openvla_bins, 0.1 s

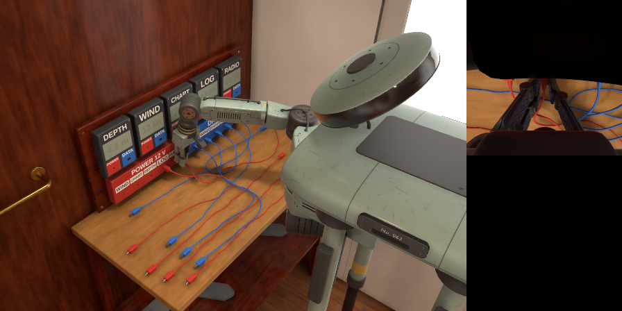R -184 11 1577, -18 68 71, 62 -48 62, 14. Base. Camera 1832, 0 -80 -61

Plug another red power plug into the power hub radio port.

127 127 129 128 128 128 0 128 128 128
